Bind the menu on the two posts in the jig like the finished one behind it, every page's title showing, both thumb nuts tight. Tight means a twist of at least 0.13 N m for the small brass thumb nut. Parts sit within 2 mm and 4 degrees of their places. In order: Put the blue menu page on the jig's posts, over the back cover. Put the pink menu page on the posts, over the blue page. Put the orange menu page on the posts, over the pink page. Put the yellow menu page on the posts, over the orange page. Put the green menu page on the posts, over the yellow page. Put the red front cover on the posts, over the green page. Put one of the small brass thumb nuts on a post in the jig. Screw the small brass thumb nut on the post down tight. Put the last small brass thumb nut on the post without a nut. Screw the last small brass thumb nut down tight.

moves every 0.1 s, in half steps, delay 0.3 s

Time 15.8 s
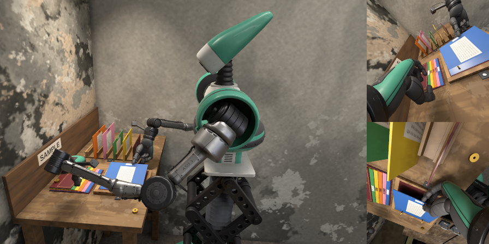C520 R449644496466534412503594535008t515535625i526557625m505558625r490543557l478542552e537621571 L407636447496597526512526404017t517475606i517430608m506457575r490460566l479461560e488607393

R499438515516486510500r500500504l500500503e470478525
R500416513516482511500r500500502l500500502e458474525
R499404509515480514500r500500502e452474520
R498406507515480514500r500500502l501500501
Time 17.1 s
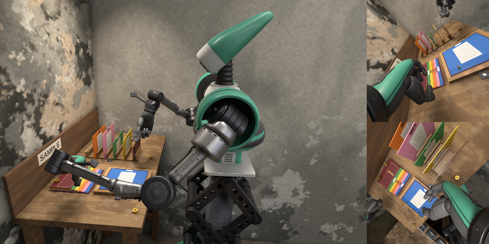C520 R450614503478550416478581554022t515528625i524565625m506565625r490540566l478539559e521612579 L407636447496597526512526404017t517475606i517430608m506457575r490460566l479461560e488607393

R484498508503488509500
R476496510507482515500e496498501
R467496515508478518500e493500498
R459496518512472523500e491498499
R455496523516468529500e492496501
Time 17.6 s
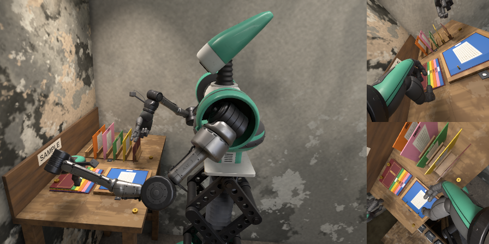C520 R448614504481550416470579554022t515528625i524565625m506565625r490540566l478539559e520611580 L407636447496597526512526404017t517475606i517430608m506457575r490460566l479461560e488607393

R449492530519464532500e490494501
R446494535522462535500e490492501
R444494542525460536500e491492503
R444494546529460537500e491492503
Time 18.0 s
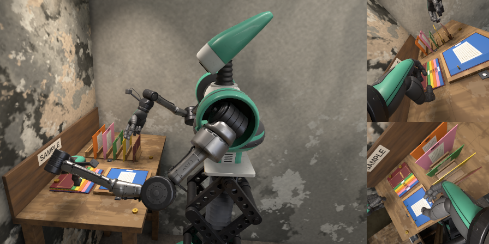C520 R439613508490556418445566551022t515528625i524565625m506565625r490540566l478539559e518610580 L407636447496597526512526404017t517475606i517430608m506457575r490460566l479461560e488607393

R443494550531462538500e490492501
R444494554533462537500e490492501
R449496557537464534500e490494501
R452496558536468532500e491494503
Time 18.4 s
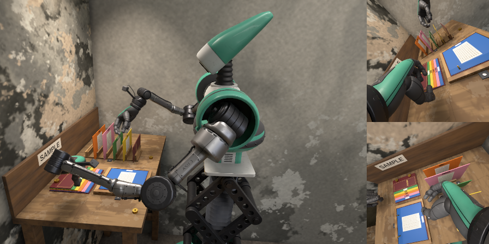C520 R427613518497570429417538541022t515528625i524565625m506565625r490540566l478539559e515608580 L407636447496597526512526404017t517475606i517430608m506457575r490460566l479461560e488607393

R455496555535472530500e492494503
R462496550532474527500e494494502
R469496546528478522500e494494502
R473498540525484517500e496496499
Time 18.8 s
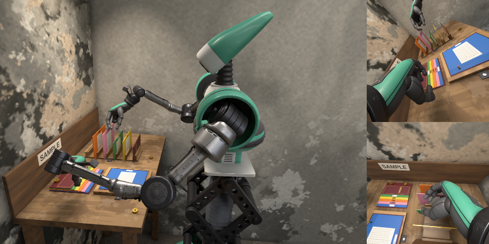C520 R415612531494586449403507523022t515528625i524565625m506565625r490540566l478539559e513607581 L407637447497597526512526404017t517475606i517430608m506457575r490460566l479461560e488607393

R478498530519488513500e496498499
R488496521513492508500e498498501
R495498510508496504500
R499498503503498503500
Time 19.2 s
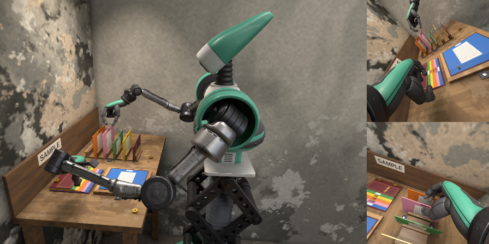C520 R408612541488593465401489507022t515528625i524565625m506565625r490540566l478539559e512606581 L407636447496597526512526404017t517475606i517430608m506457575r490460566l479461560e488607393

R500500500
hold
hold
R500508500t500505500i500497500m500495500
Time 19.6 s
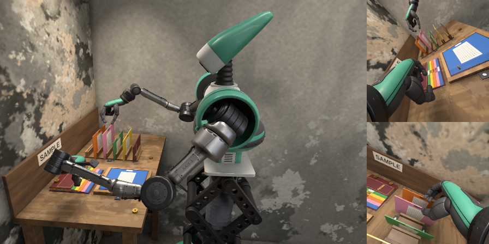C520 R407612544486594470401486503022t515528625i524565625m506565625r490540566l478539559e512605581 L407636447496597526512526404017t517475606i517430608m506457575r490460566l479461560e488607393

R502516499t500506500i500496500
R503528501t500506500i500496500m500495500
R501538502t500505500i500496500m500495500
R501544502t500505500i500496500m500495500
R500542500t500505500i500496500m500495500
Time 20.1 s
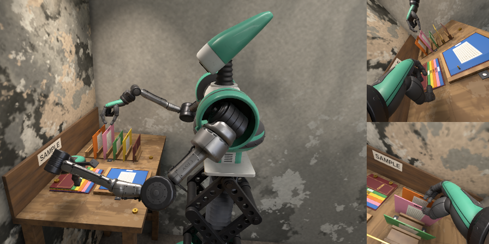C520 R407614544486594470401486503014t515533625i524562625m506561625r490540566l478539559e513606581 L407636447496597526512526404017t517475606i517430608m506457575r490460566l479461560e488607393

R500532500t500505500i500496500m500495500
R502520499t500505500i500496500m500495500
R502510499t500501499i500495500m500499499
Rt500502499i500498500m500498499
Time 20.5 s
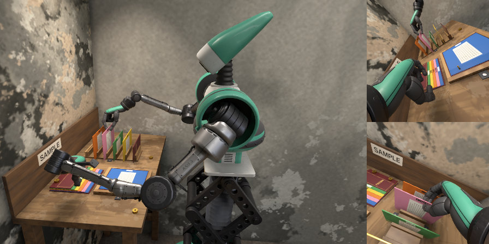C520 R407623544486594469401486503002t515539625i524557625m506555626r490540566l478539559e516609580 L407636447496597526512526404017t517475606i517430608m506457575r490460566l479461560e488607393

Rt501515495i498495498m499493497r500500499l501500499
Rt503527489i497490495m499487494r500500497l501500497
Rt504535482i496485492m499483490
Rt504533483r500500497l501500497
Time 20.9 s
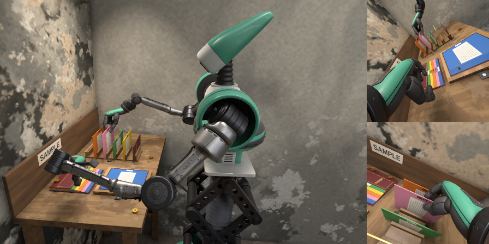C520 R407624544485594470401485503000t515539625i524554626m506554626r490540565l478539559e516609580 L407636446496597526512526404017t517475606i517430608m506457575r490460566l479461560e488607393

Ri497484493r500500497
Rl500500498
R500500500i497485493m500483490r500500497l500500498
R499488498t504531484l500501498
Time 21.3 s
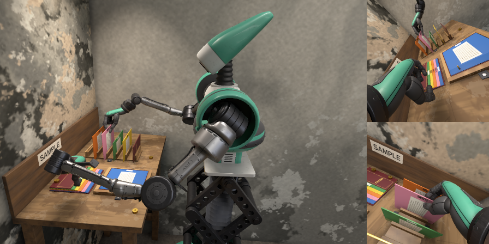C520 R407625544485594470401486503000t515542624i523554625m505553626r490540562l479539556e516609580 L407636446496597526512526404017t517475606i517430608m506457575r490460566l479461560e488607393

R499470496t503530485m500484491r500501497l500501498
R496444493497504497500
R494426489492510494500
R492416482486516490500t503530485i495487494r499501499l500501499
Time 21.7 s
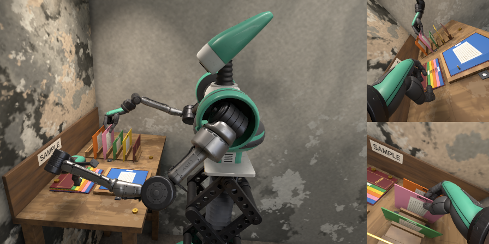C520 R407623544486594470401486503000t516542624i526554625m506553626r491540559l479540553e515608580 L407636447497597526512526404017t517475606i517430608m506457575r490460566l479461560e488607393

R491414478483522487500
R493420473482526483500t503529485r500501499l500501499
R498430469481526481500r500501499
R503446463479524480500
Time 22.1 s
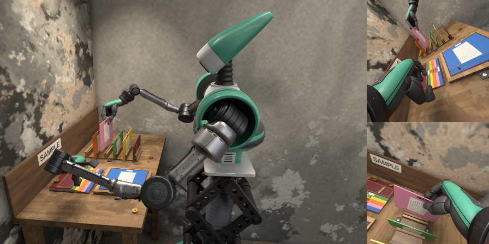C520 R406607541488592464401492513000t515542624i525554625m505553626r490541557l478541552e506604578 L407636447496597526512526404017t517475606i517430608m506457575r490460566l479461560e488607393

R508458460479524480500
R515472457480524479500
R521482455480524479500
R527494453479524480500
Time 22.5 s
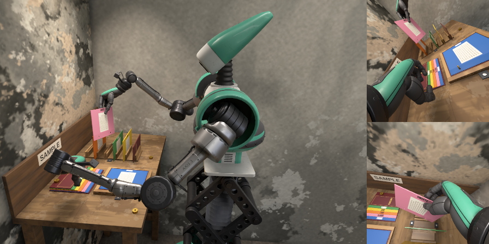C520 R406594533492587452406510532000t515542624i524554625m504553626r490542556l478541551e496601572 L407636447496597526512526404017t517475606i517430608m506457575r490460566l479461560e488607393

R531504452479524480500
R537514452479524480500
R539520453479524480500e508520487
R543526452479524480500e516512505
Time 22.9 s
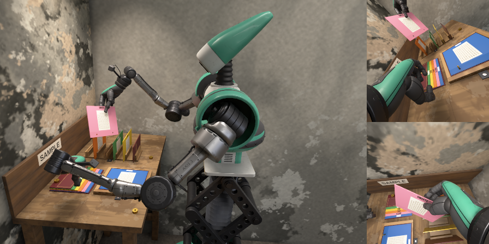C520 R411591523495580440416529546000t515542624i524554625m504553626r490542556l478541551e493602566 L407636447497597526512526404017t517475606i517430608m506457575r490460566l479461560e488607393

R546530453479524480500e523508518
R546536455479524480500e526510521
R549542457479524480500e529520511
R549546457479526480500e534534495
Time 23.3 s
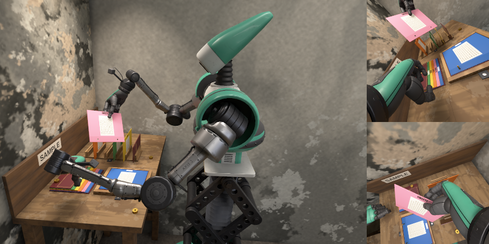C520 R419595512494570429431549554000t515542624i524554625m504553626r490542556l478541551e496606566 L407636446497597526512526404017t517475606i517430608m506457575r490460566l479461560e488607393

R549548458479526480500
R550552460479524480500
R549554463477524480500
R546556466477524480500
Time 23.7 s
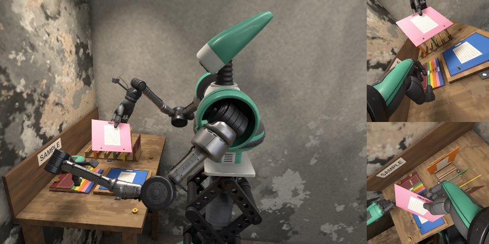C520 R430604502488559420450566556000t515542624i524554625m504553626r490542556l478541551e504613566 L407636447497597526512526404017t517475606i517430608m506457575r490460566l479461560e488607393

R544558469479524480500t503529486i496486493r500501500
R541562472479524480500
R538564475477522482500
R531566479477522482500
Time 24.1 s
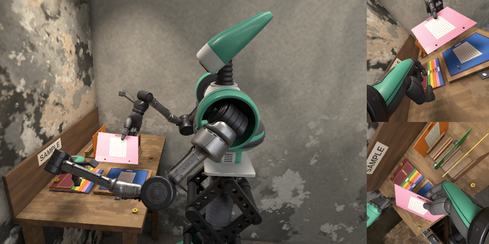C520 R439616494480547414471581551000t515542624i524554625m504553626r490542556l478541551e516622561 L407636447497597526512526404017t517475606i517430608m506457575r490460566l479461560e488607393

R525564486477522482500e572526468
R518554490482518485500
R511540494487512487500
R504522499492506494500
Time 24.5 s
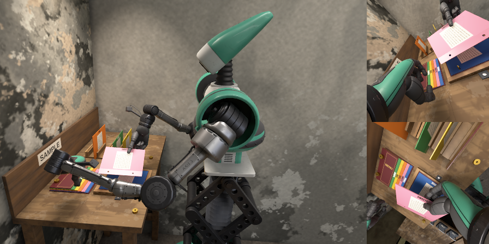C520 R446630488471535411491592539000t514542624i523554625m504553625r490543556l478541551e532628556 L407636447497597526512526404017t517475606i517430608m506457575r490460566l479461560e488607393

R500506500497502499500
hold
R500498500
hold
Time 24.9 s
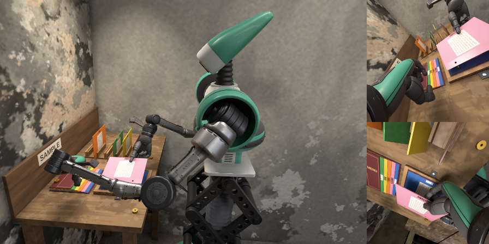C520 R448637487466529411501595531000t514542624i523554625m504553625r490543556l478541551e537630553 L407636447496597526512526404017t517475606i517430608m506457575r490460566l479461560e488607393

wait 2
R500492500501500502500t502526488i497487495m500486492
R500486500501498504500t501524489i498488495
R499484498502498506500t501523490i498489495m499489494
R501486497502498506500t500523490m496491495
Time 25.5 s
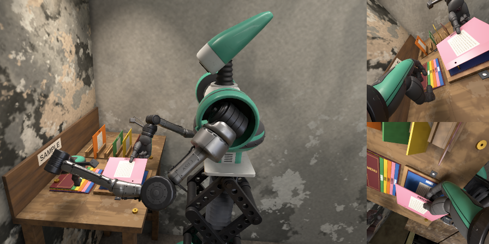C520 R448637487466530411501595532000t514542624i523554625m505553625r490543556l478541551e537630553 L407636447496597526512526404017t517475606i517430608m506457575r490460566l479461560e488607393

R502490499t499522491i497490496m497491496
Ri498490496m498490495
Rt501521491i498491496
hold
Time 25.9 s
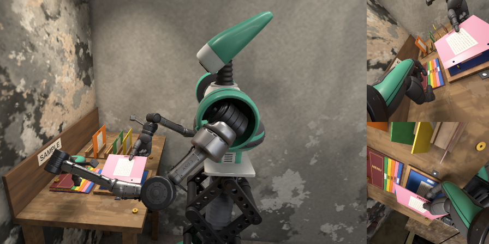C520 R448633487466530411497594533000t515541624i523554625m507553626r490543556l478541551e536629554 L407636447496597526512526404017t517475606i517430608m506457575r490460566l479461560e488607393

hold
hold
hold
R500504500
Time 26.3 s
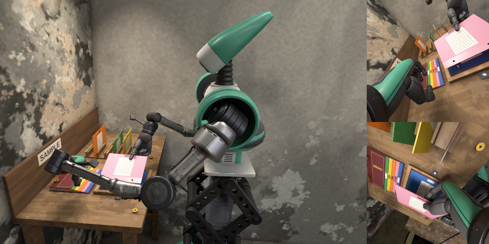C520 R448633487466530411497594533000t515541625i523554625m508553626r490543556l478541551e536629554 L407636447496597526512526404017t517475606i517430608m506457575r490460566l479461560e488607393

R500508500497500499500
R500514500494500500500
R500518500492498501500
R500520500493498498500
R500518500493500498500t501520492i499492497
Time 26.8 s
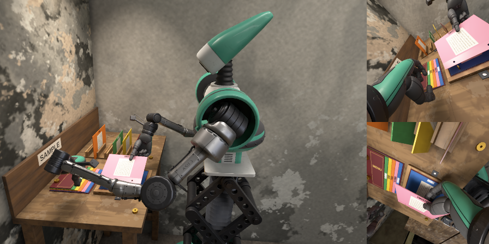C520 R448634487466529410497595532000t515541625i523554625m508553626r490543556l478541551e537629554 L407636447496597526512526404017t517475606i517430608m506457575r490460566l479461560e488607393

R500516500496500499500
R501516502
R501514502
R500514500
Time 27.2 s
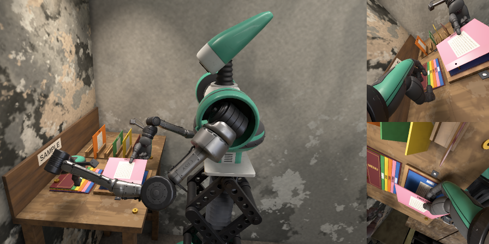C520 R448639487467524409497596526000t515541625i523554625m508553626r490543556l478541551e540630554 L407636447496597526512526404017t517475606i517430608m506457575r490460566l479461560e488607393

R502516499
R502516499
R500512500
R500508500
